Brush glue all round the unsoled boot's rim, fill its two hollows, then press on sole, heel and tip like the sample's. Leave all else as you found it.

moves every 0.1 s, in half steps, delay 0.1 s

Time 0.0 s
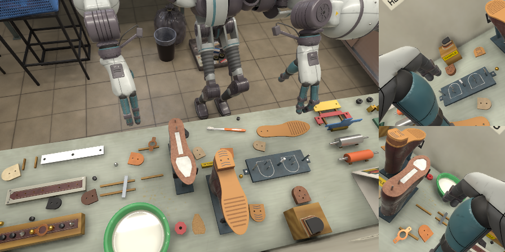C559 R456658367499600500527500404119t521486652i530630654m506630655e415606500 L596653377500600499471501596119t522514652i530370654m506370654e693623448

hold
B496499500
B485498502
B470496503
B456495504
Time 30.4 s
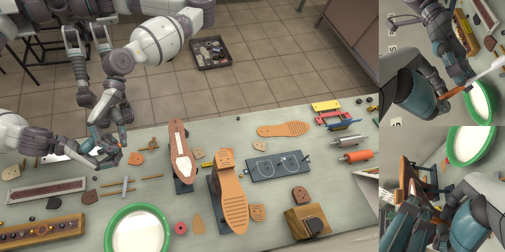C559 R447676335587502550539559430000t525542633i527570635m509555578e286677374 L451663330547555431583499556005t522455654i530429654m506430655e517638470

Lt501480494i500514494m500507497
Lt501477492m500508496
Li499514494
Lt500476491i498514494m501508495
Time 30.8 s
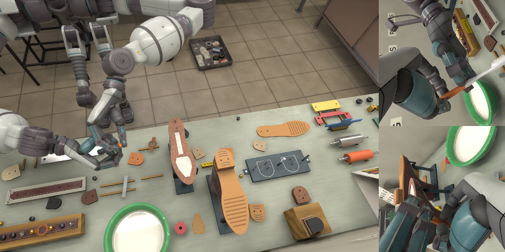C559 R447676335587502550539559430000t525542633i527570635m509555578e286677374 L451663330547555431583499556004t523455654i531430654m505431655e517638470

Rt499503499i500497499
Rt500501500i500499500
Rt500499500i500501500
hold
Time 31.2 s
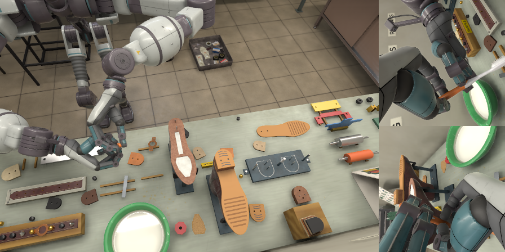C559 R447676335587502550539559430000t525542633i527571636m509555578e286677374 L451663330547555431583499556003t522454654i530430654m506431654e517638470

Rt500498500
Ri500501500
Rt501496500i500504500
Rt500494500i499509500m500499504
Rt500491500i499511500m500499507
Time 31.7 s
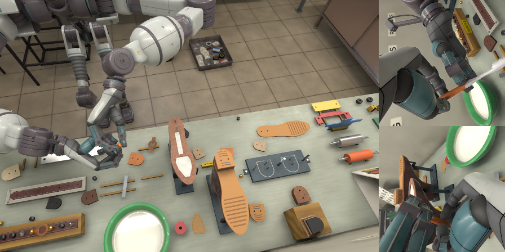C559 R447676335587502550539559430004t525540633i527573636m509555578e286677374 L451663330547555431583499556003t522454654i530430654m506431654e517638470

Rt499494500i499508500m500501509
Rt499498500m500500508
Rm500500507
hold
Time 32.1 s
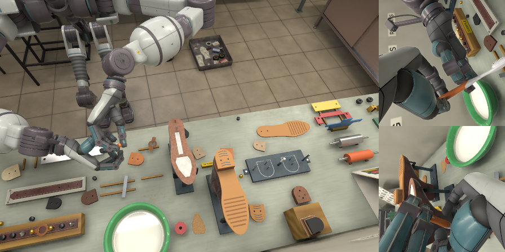C559 R447676335587502550539559430017t525532633i526584636m509555588e286677374 L451663330547555431583499556003t522454654i530430654m506431654e517638470

Rm500500503
hold
hold
hold
R495500497
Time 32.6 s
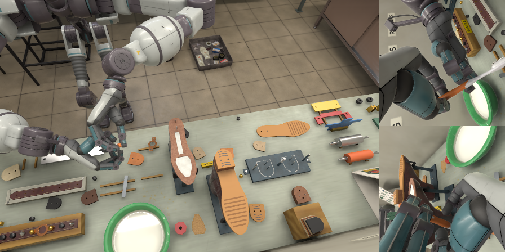C559 R447676335587502550539559430016t524533633i526584636m509554593e286677374 L451663330547555431583499556003t522454654i530430654m506431654e517638470

R489500493
R478500487
R470500483 L499500498
R461496478 L501500492500502497500
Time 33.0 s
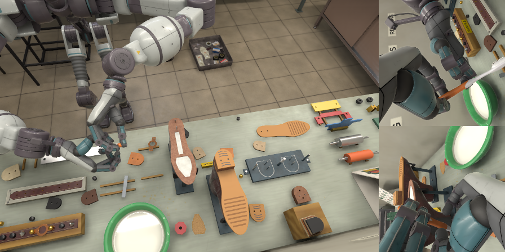C559 R444676333587502550539559430016t524533633i526584636m509554593e284678374 L451663330547555431583499556003t522454654i530430654m506431654e517638470

R452492475e472498508 L502502480499506493500
R444482477e464492510 L503506466499512490500
R439472481e457488511 L502508453500518484500
R433460483 L502512441499522480500
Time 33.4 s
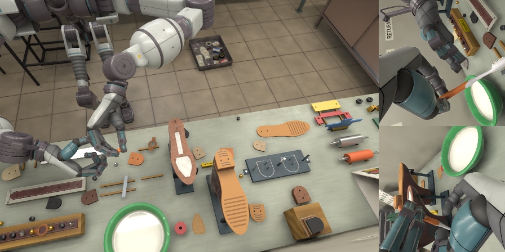C559 R433674329587502550539559430016t524533633i526584636m509554593e278678376 L451663324546552428586494550003t522454654i530430654m506431654e516637467

R430446486 L501514431498526476500
R430438492 L500518426498528476500
R432438495e473488505 L500516426498528476500e470488452
R439444497e462476511 L497514426498526476500e463488450
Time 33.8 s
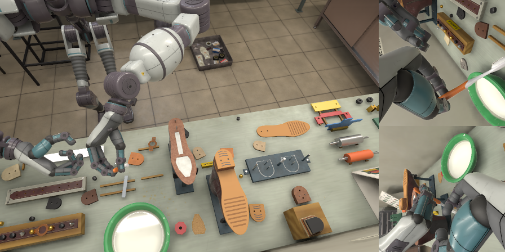C559 R418662326587502550539559430016t524533633i526584636m509554593e267674378 L451666309539544419592479533003t522454654i530430654m506431654e511636459

R451456497e462468511 L495510426496528474500
R463464497e475480508 L493512427498528473500
R479482500e490496503 L495512426499528474500
R492492499e494498502 L493514424498528476500
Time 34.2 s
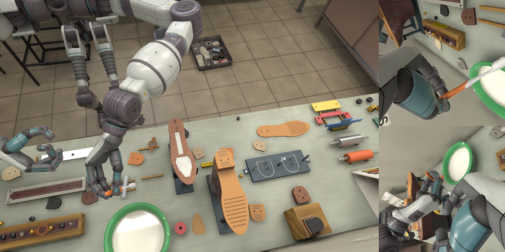C559 R409653325587502550539559430016t524533633i526584636m509554593e260669380 L450668293530536411591461515003t522454654i530430654m506431654e503635447

R497496500 L495524426496528474500
R500498500 L497530432496526474500
L498534439496526474500
L500536450498524476500
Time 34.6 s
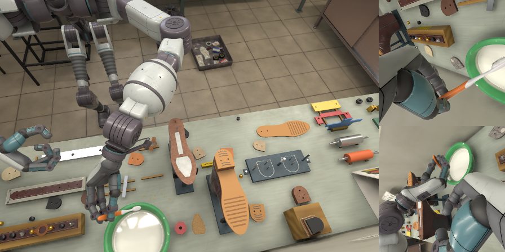C559 R408652325587502550539560430016t524533633i526584636m509554593e259669381 L449674277517531406584445497003t522454654i530430654m506431654e493643434

L502536462499520480500
L502528475498514486500
L501520486498508491500e487506490
L503510495
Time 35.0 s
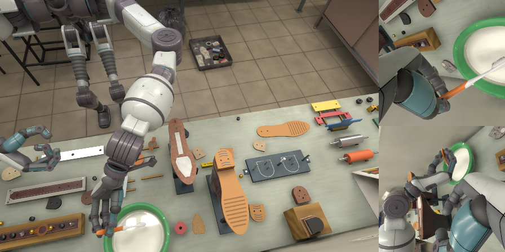C559 R408652325587502550539560430016t524533633i526584636m509554593e259669381 L448681269507528404575435486003t522454654i530430654m506431654e485650426

hold
hold
hold
L499506498502500499500
L499512498502498499500
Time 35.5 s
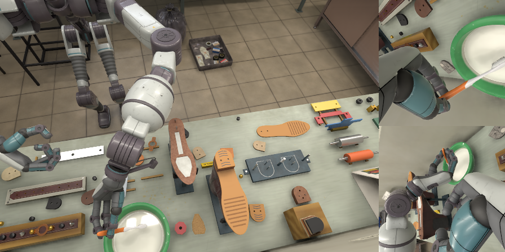C559 R408652325587502550539559430016t524533633i526584636m509554593e259669381 L449681269507528404574434487003t522454654i530430654m506431654e484650425

L496522498502496496500
L495530497502496496500
L492534494503496497500
L492536494503494497500
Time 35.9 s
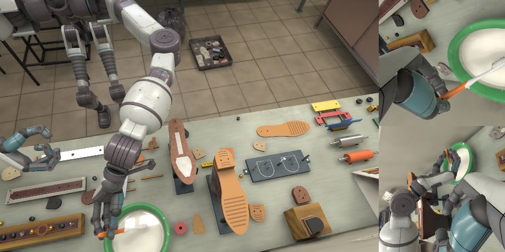C559 R408652325587502550539559430016t524533633i526584636m509554593e259669381 L448685269509529405573433487003t522454654i530430654m506431654e483650424

L488532495
R500500500 L486526496502498499500
L486516496
L485510495e489496493
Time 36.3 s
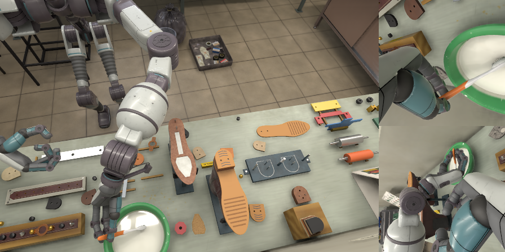C559 R408652325587502550539559430016t524533633i526584636m509554593e259669381 L446692267513530405572432488003t522454654i530430654m506431654e481653422

L488506495
L490500498
L494502500
L496498498
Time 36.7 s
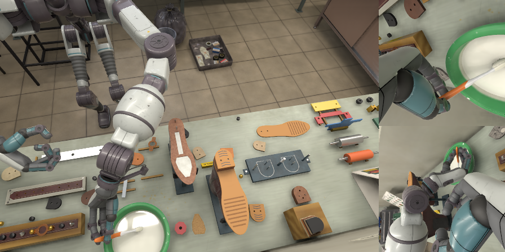C559 R408652325587502550539559430016t524533633i526584636m509554593e259669381 L443694266513530406572432488003t522454654i530430654m506431654e479652421

L499494498
L499486498
L500474500
L500462500
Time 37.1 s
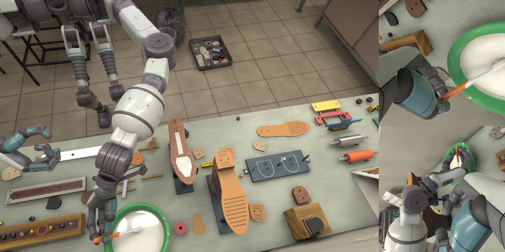C559 R408652325587502550539559430016t524533633i526584636m509554593e259669381 L443693266513530406572432488003t522454654i530430654m506431654e478652421

L501450502
L502442506e503464503
L509436516
L515434527
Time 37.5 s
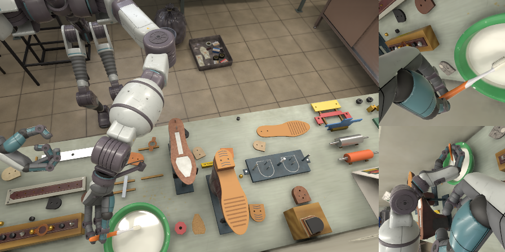C559 R408652325587502550539559430016t524533633i526584636m509554593e259669381 L443684266513530406572432488003t522454654i530430654m506431654e479647421

L527434540502500499500
L533434554e547456546
L539436564500500497500e555458555
L540438571e559466560
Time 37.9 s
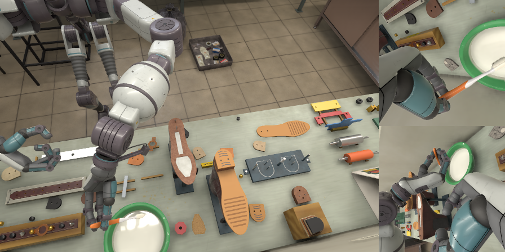C559 R408652325587502550539559430016t524533633i526584636m509554593e259669381 L448669275513531406572432488003t522454654i530430654m506431654e486638428

L541440576502500499500e555468561
L541444578503500497500
L541448578
L542450580502500499500
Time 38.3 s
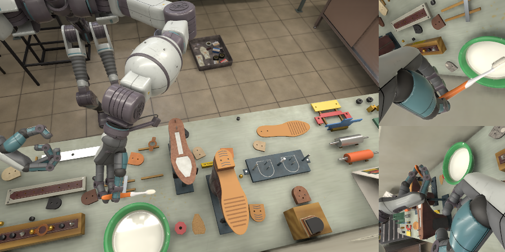C559 R408653325587502550539560430016t524533633i526584636m509554593e259669381 L456656291514531406570430488003t522454654i530430654m506431654e498631442

L548460580503500497500e546482569
L550468581e545484575
L556480578502502499500
L559490576502502499500
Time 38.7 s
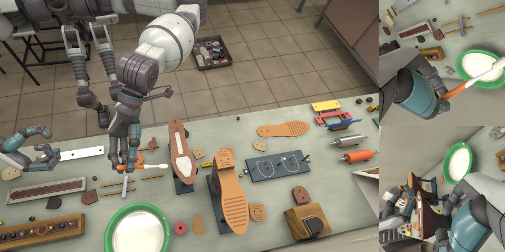C559 R408652325587502550539559430016t524533633i526584636m509554593e259669381 L464648306515531406569429487003t522454654i530430654m506431654e509628458

L556500563502500499500
L547506549e527508553
L533510535502500499500
L519508523
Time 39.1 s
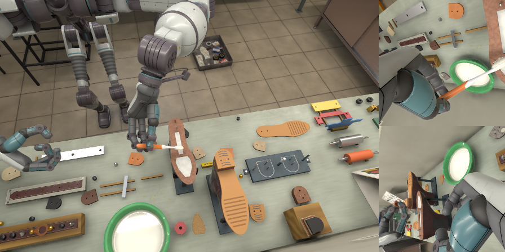C559 R408652325587502550539559430016t524533633i526584636m509554593e259669381 L476646322515531406569428487003t522454654i530430654m506431654e517630472

L508508509
hold
L502500499
hold
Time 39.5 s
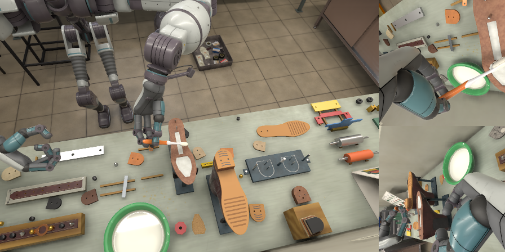C559 R408652325587502550539559430016t524533633i526584636m509554593e259669381 L480647326515532406568428486003t522454654i530430654m506431654e518631475

hold
hold
L500510500
L503518500501502502500
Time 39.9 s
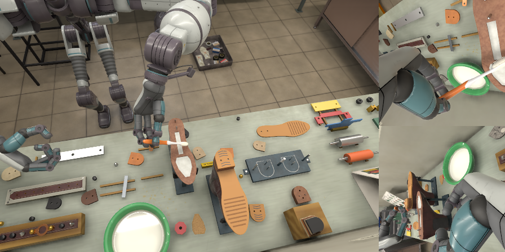C559 R408652325587502550539559430016t524533633i526584636m509554593e259669381 L480647326515532406568428486003t522454654i530430654m506431654e518631475

L503524500
L504524502501502502500
L502518509500502503500
L500506516497502505500
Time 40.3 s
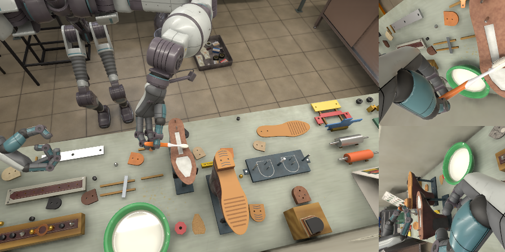C559 R408652325587502550539559430016t524533633i526584636m509554593e259669381 L480651326514532406569429485003t522454654i530430654m506431654e519634476

L498496523497502508500
L501492526498500510500
L504492526497500508500e512504532
L504494526497500508500e510500531
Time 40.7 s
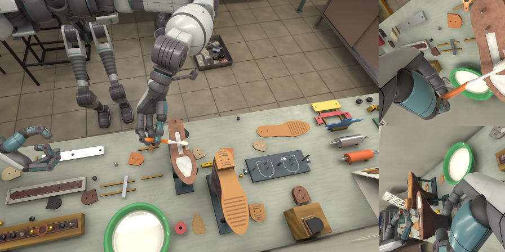C559 R408652325587502550539559430016t524533633i526584636m509554593e259669381 L480652329511531406572432486004t521454654i530430654m506430655e521636480

L504494526498500510500e510504531
L502492524498500510500e511514528
L504494526497500508500e511516528
L505496525497502508500e509508529
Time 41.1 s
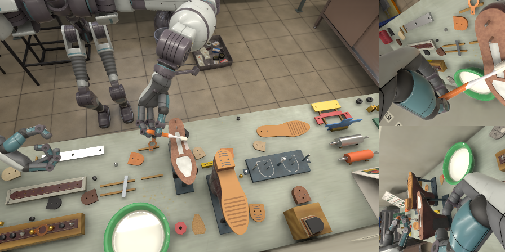C559 R408652325587502550539559430016t524533633i526584636m509554593e259669381 L481650336509530405576437488004t521454654i530430654m506430654e523637487

L505494525497502508500e509510529
L505494525497500508500e509514529
L504496526498500507500e508510528
L499500527e506508526
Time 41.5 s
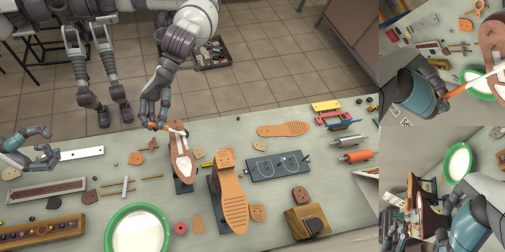C559 R408652325587502550539559430016t524533633i526584636m509554593e259669381 L482649341507527404580441489004t521454654i530430654m506430654e525640493

L499500527e505504525
L498500525e505502525
L497498524
L497500524
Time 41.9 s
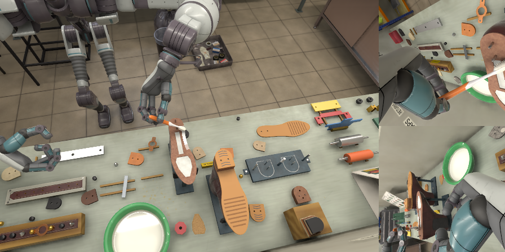C559 R408652325587502550539559430016t524533633i526584636m509554593e259669381 L481649347507527404581442489004t521454654i530430654m506430654e526641499

L495502522
L495500522
L494500521
L496500520
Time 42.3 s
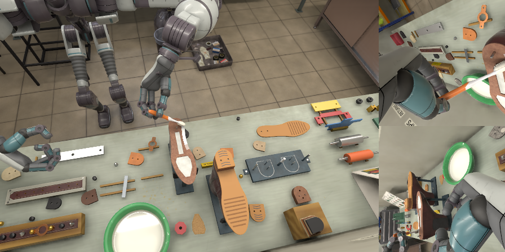C559 R408652325587502550539559430016t524533633i526584636m509554593e259669381 L480649352507527404581442489004t521454654i530430654m506430654e527642503

L494500518
L493500516
L490500513
L488500510
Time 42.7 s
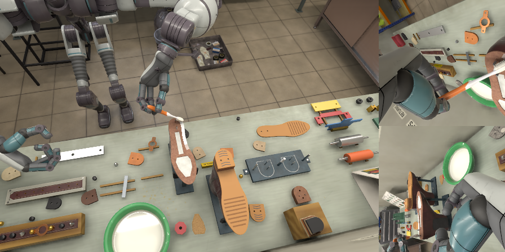C559 R408652325587502550539559430016t524533633i526584636m509554593e259669381 L479649356507527404581442489004t521454654i530430654m506430654e528642506

L484500506
L483500504
L482502500
L482500497
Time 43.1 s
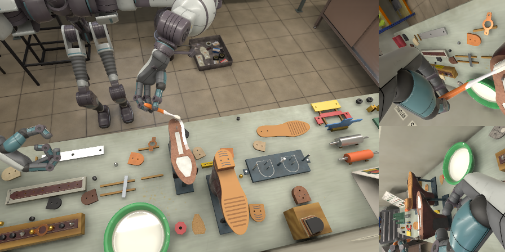C559 R408652325587502550539559430016t524533633i526584636m509554593e259669381 L476649357507527404581442489004t521454654i530430654m506430654e528642507

L483500496e498488494
L484500493e498490491
L487500490
L488500486
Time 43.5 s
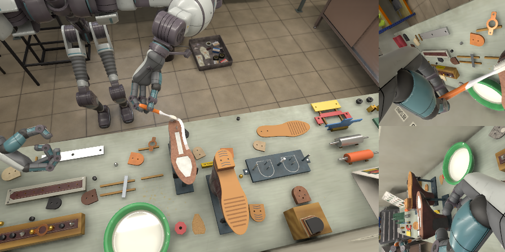C559 R408652325587502550539560430016t524533633i526584636m509554593e259669381 L472649356507527404581442489004t521454654i530430654m506430654e527641505

L490500485
L491500484
L496500483
L497500481498500501500
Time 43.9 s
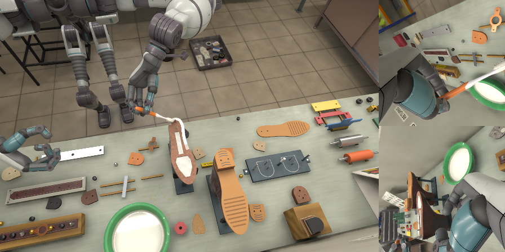C559 R408652325587502550539559430016t524533633i526584636m509554593e259669381 L470649353507527404581442489004t521454654i530430654m506430655e527640501

L500500479
L503500479
L505500478
L505502478
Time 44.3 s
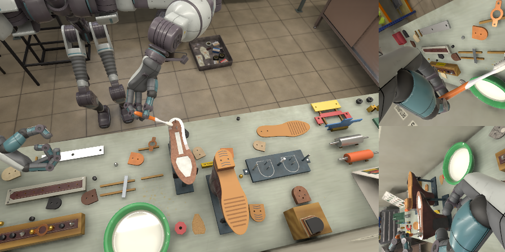C559 R408652325587502550539559430016t524533633i526584636m509554593e259669381 L470649349506527404581442489004t521454654i530430654m506430655e526640498

L505502475e494490481
L504500473
L505498475
L505500475500500497500
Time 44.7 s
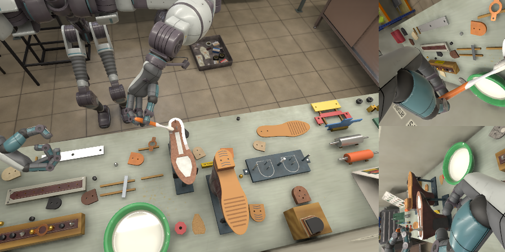C559 R408652325587502550539559430016t524533633i526584636m509554593e259669381 L471649344506527404581443489004t521454654i530430654m506430655e525639493

L501504473502500496500
L496506474502500493500
L495506475503498492500
L495506475503498492500
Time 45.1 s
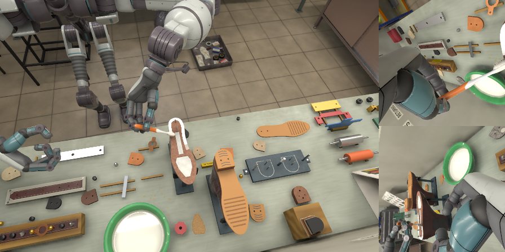C559 R408652325587502550539559430016t524533633i526584636m509554593e259669381 L471649339507528404580441488004t521454654i530430654m506430655e524638488

L495506475503500492500
L495508475503500492500
L494506474503500492500
L494506474502500493500e487482472
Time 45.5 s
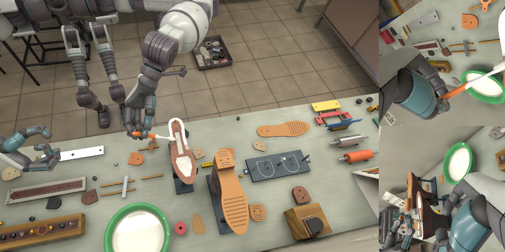C559 R408652325587502550539559430016t524533633i526584636m509554593e259669381 L471651333509530405576436487004t521454654i530430654m506430655e521636481

L495508475502500493500e488482476
L493506477502500490500e488492474
L493508477503500492500e486494468
L494508474503500492500e485490470
